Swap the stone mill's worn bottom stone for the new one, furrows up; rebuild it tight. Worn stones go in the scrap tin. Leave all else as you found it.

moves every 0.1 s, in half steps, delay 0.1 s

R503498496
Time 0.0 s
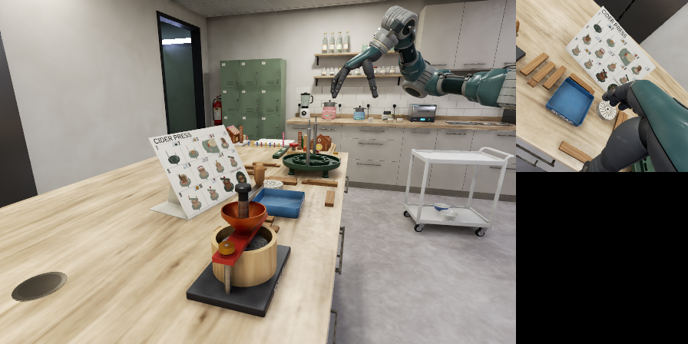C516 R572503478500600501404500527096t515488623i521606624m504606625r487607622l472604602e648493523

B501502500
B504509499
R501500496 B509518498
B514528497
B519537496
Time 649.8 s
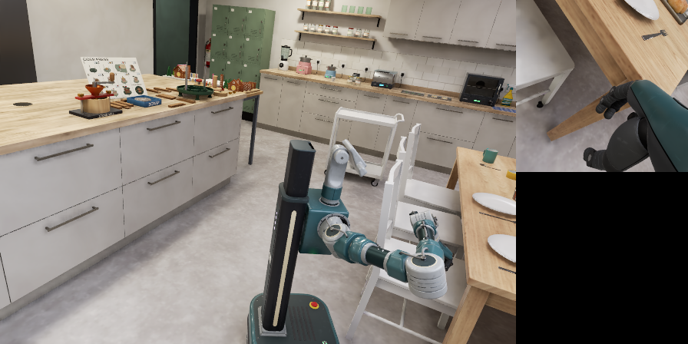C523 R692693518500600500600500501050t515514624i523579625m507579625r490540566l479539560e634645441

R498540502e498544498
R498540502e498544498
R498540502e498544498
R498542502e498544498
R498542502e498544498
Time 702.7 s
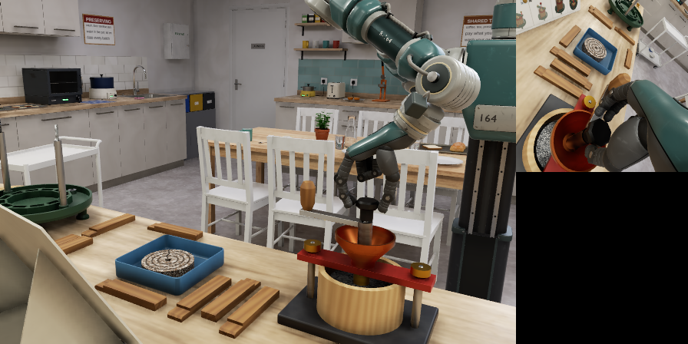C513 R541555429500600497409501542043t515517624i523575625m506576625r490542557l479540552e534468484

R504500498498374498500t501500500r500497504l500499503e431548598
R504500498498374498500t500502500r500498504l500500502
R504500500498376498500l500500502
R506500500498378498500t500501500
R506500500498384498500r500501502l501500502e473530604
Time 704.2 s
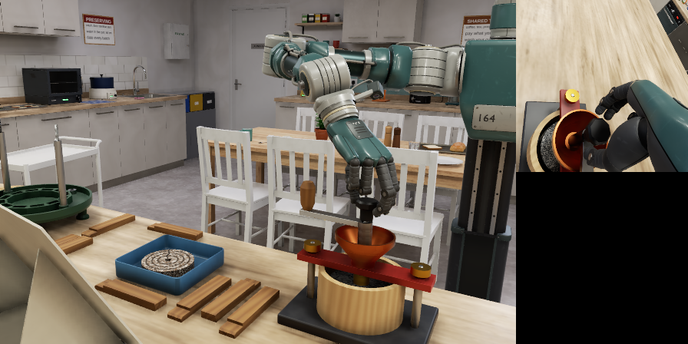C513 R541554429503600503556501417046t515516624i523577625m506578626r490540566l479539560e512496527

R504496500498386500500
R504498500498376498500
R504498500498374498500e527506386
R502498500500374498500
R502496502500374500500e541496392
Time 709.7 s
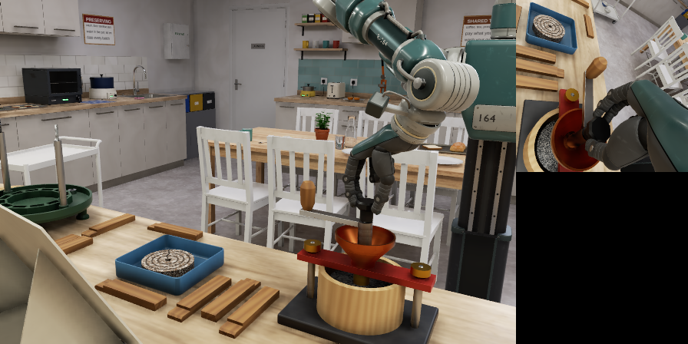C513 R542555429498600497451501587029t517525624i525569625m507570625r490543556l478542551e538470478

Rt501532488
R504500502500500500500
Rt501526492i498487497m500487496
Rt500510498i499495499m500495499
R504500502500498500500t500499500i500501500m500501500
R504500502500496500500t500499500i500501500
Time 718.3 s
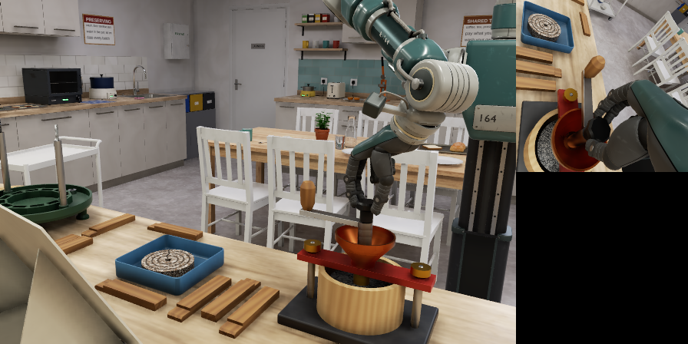C513 R542555429497600497452501588029t517525624i523569625m505570625r490543556l478542551e540468478

hold
R504500502500498500500t500521494i499489497m500490497
Rt500505499i500497499m500497499
R504500502500496500500t500499500i500501500m500501500
R504500502500486500500t500499500i500501500m500501500
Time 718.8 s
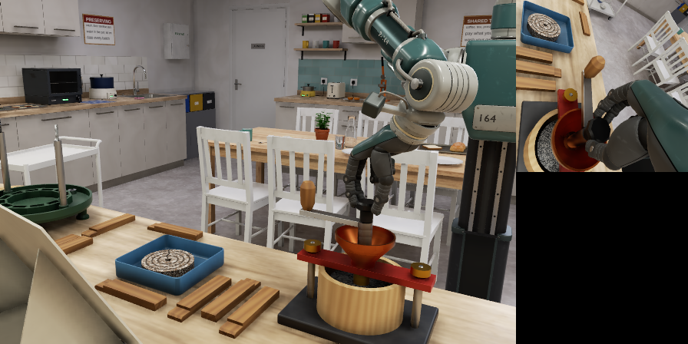C513 R542555429498600497452501588031t517524624i524570625m505570626r490543556l478542551e540468478

R502500502500446500500t500499500i499502500m500502500e488498514
R502500502500404498500t499498500i500502500m500502500e466504536
R502500502500380498500t499493500i500507500m500507500r500499502l500499501e442524558
R502500502498376498500t498493500r500500504l501497503e426542576
R500500500498376498500t499495500i500504500m501504500r500499504l500499504e426546588
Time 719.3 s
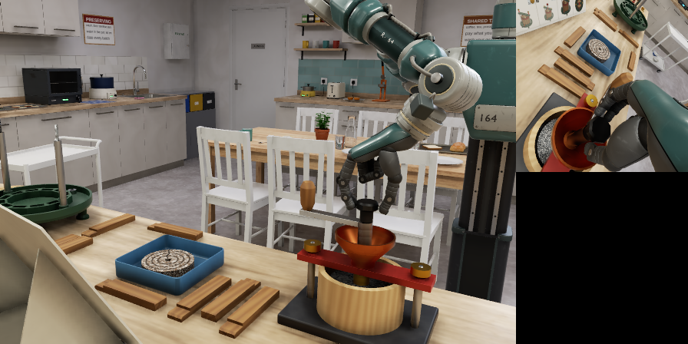C513 R542555429500600497408501539042t517519624i524576625m505576626r490543557l478541551e534469484

R502500498498376498500i500501500m501500500r500497504l500499503e433542598
R504500498498376498500t499500500i500499500r500497504l500501504e439542612
R506500500498376498500r500499504l501499504e445550622
R504500500498380498500r500501503l501499504
R504500500498384498500r500500502
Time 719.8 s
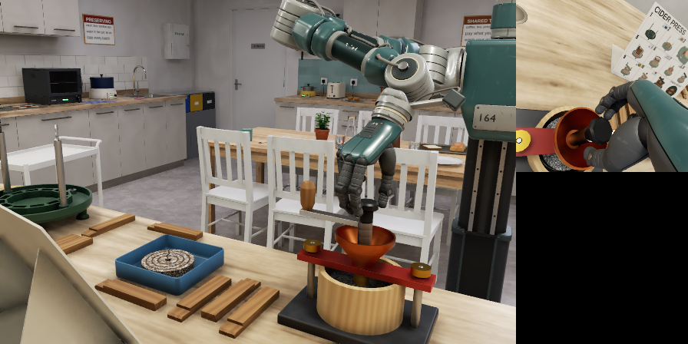C513 R542555429504600499423502436046t515516624i524577625m506577626r490540564l479539558e518480510

R504500498498396498500r500500502
R504498498498408498500e492516560
R502500498498418498500
R502498498498422498500e494522528
R502498500498424498500e492538516
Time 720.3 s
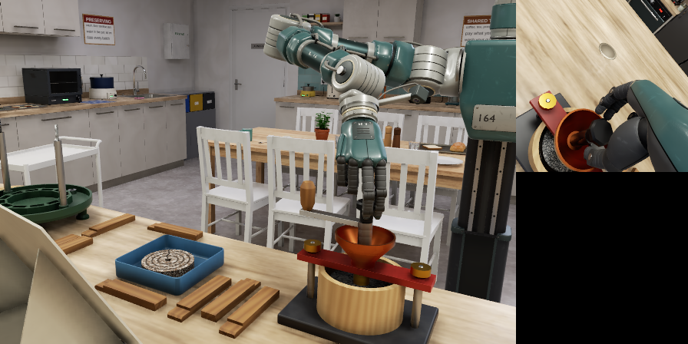C513 R542555429503600502502502400046t515516624i524577625m506577626r490540566l479539559e513487529

R502498500498424498500e492548502
R502498502498422498500e494556486
R504498502498414500500e494562474
R504498502498406500500
R504498500500394498500
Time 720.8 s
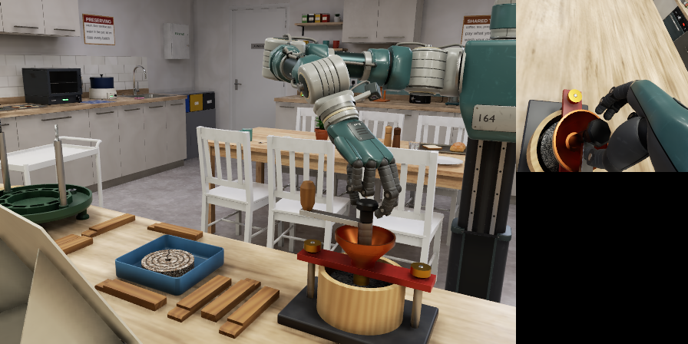C513 R542555429502600503560501420046t515516624i524577625m506577626r490540566l479539559e512498527

R504498498500384498500
R504496500498376498500e523508392
R502498502498374498500
R500496502498374500500
R502496502500374500500e543496394
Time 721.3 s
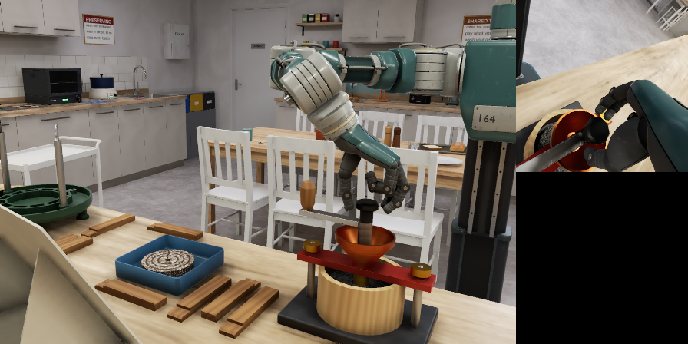C513 R542555429500600503599500510046t515516624i524577625m506577626r490540566l479539559e516502504

R502498502500374502500e545478408
R502498500500374502500e548444418
R500498502500374502500e546432434
R498494504500376502500e540430454
R500498504500410502500e526454476
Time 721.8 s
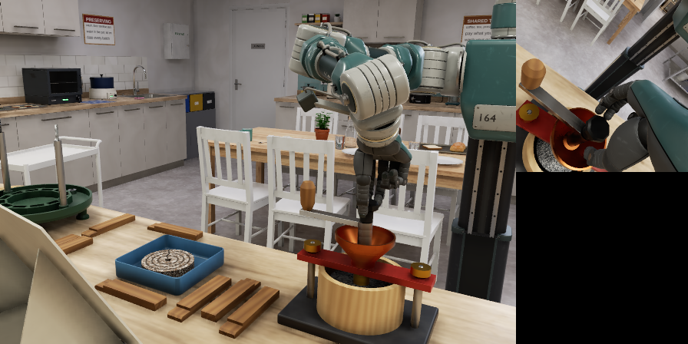C513 R542555429497600500536501593046t515516624i524577625m506577626r490540566l479539559e526494483

R500498502500458502500
hold
hold
Rt500501500i500499500m500498500
Rt500507500i500493500m500493500
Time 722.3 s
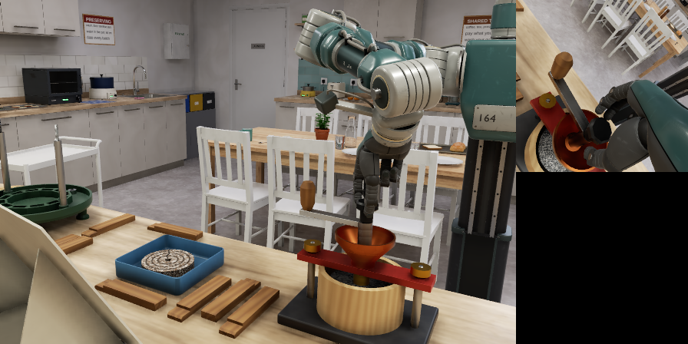C513 R541555429497600499507501600046t515516624i524577625m506577626r490540566l479539559e529488480

R504498502500502500500t500512500i500489500m500489500
R504498502500512500500t501512498i500495499m500495498r500500499l500500499
R504498502500552500500t502525492i499489497m499488495r500500497l500500498
R504500500500596502500t505539483i498482494m499481491l501500497e484514518
R504498502500620502500t505541481i497479493m499479491r500500497
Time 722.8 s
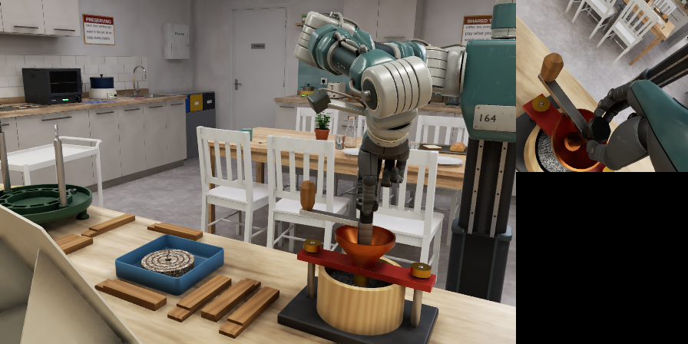C513 R542555429497600500530501595030t515525624i524570625m506571625r490540564l479539558e529489481

R506498502500624502500t505541481i497477493m499477491r500500497l501501497e466506554
R506498502500624502500t504541481m499476491r500500497
R508498500500624502500m500477491r500500497l500500498e458504588
R508500500500624502500t503541481i497478493m501479491r500500497l500500498e459500598
R508500500500626500500t502537484i497482494m500482493l500500498e465492606
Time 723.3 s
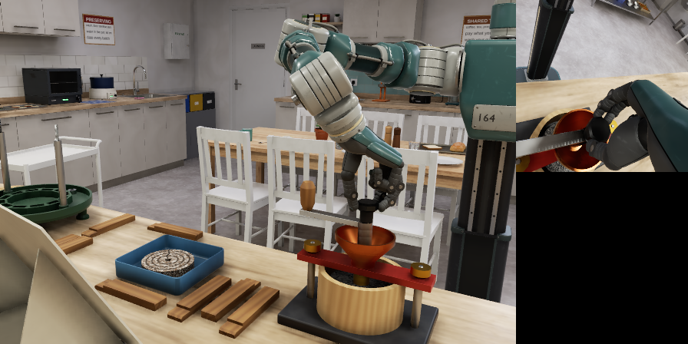C513 R541555429498600503598502517029t516525624i524569625m506569625r490540560l479539554e520491496

R508500500500626500500t502533487i498485495m499485494r500501497l500501498e473488608
R508502500500622502500t501529490i498487497m499487496e483482600
R508502498500610502500t501527491i499489497m501488496l500501499
R508502498500596502500t501526492m501489497r499501499l500501499
R506504498500586502500t502525493i499491498m500490497e506462540
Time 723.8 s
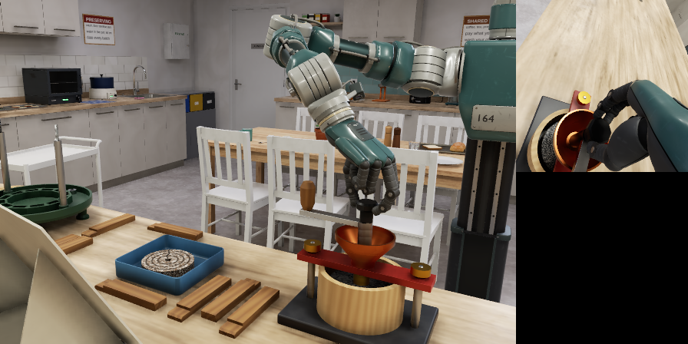C513 R541555429502600503565501424030t514523624i524568625m506569625r490541557l479541552e514487521

R506504498500576502500r499502499l500501499
R506504500502566502500t505531490i498490497m499488496
R504504500502562502500t506534488i498489496m500487495e508472504
R504504500502562504500t507535487i498488496m500486495e500500504
R504504500502566504500t507538485i498487496m500485494e492526502
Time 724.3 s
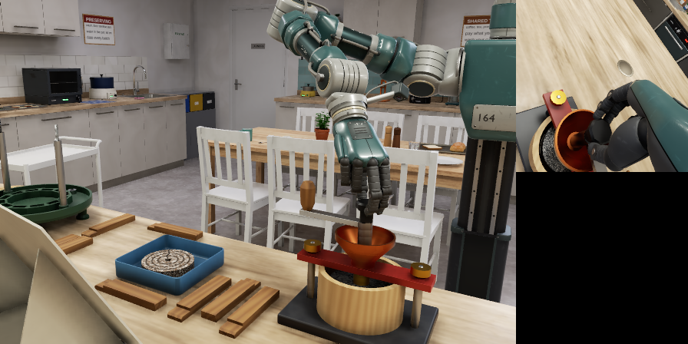C513 R542555429504600501509501400030t512523624i524567624m506569625r490543556l478542551e516476526

R504504500502572504500t508540484i498485496m500483494e488542492
R502504500500576504500t508540483i498485495m500483493e488546482
R502504500502590504500t508538484e490554458
R502504500502608504500t508537486i498485496m499484494
R502502500502622504500t507535487i498486496
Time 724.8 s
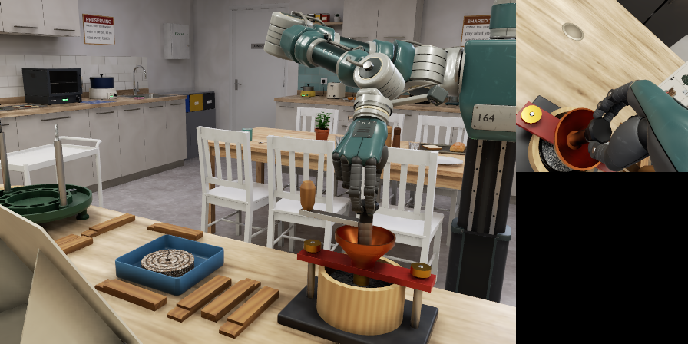C513 R542555429505600499444502417029t513525624i524568625m506570625r490543556l478542551e514485523

R502502500502626506500t507534488m499484495
R502502500504626504500t506531489i497487496m500486495e541484380
R502500500504626504500t506529490i498488497m500487496
R502500500504626504500t505527491e547496402
R504500500504624504500e548488416
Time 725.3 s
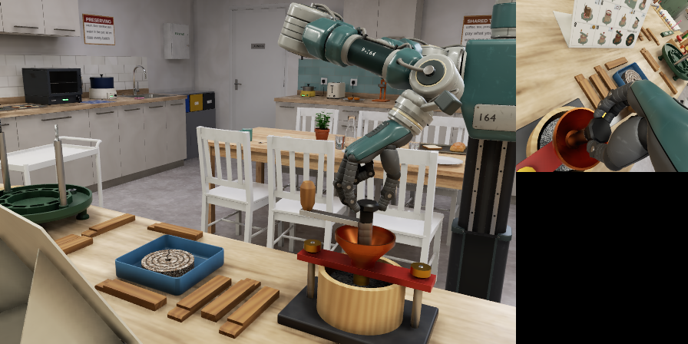C513 R542555429502600496401502511030t515525624i524569625m506570625r490543556l478542551e521484496

R504500500502600504500t504530489i498486496m500485495e544474438
R504500500502564502500t504532488i497484495m500484494
R504498500502540502500t504533487i497483495m500483494e516496478
R504498500502532500500t504535486i497482494m500482493
R504500500502532502500e514492484
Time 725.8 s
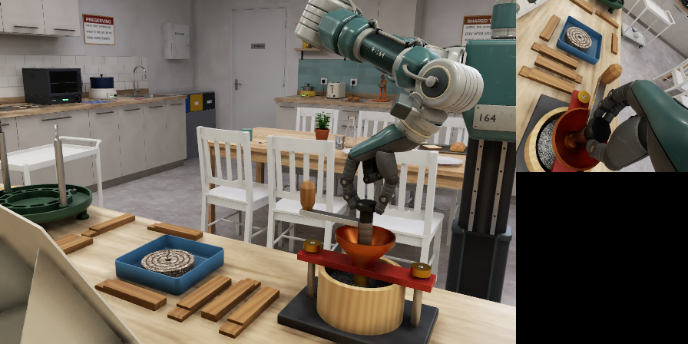C513 R542555429498600497429501570029t516525624i523569625m506570625r490543556l478542551e529481483

R506500502502530500500e524472482
R506500502502530500500e552430474
R504500502500532500500e562424472
R504498502498524502500t503536485i498481494
hold
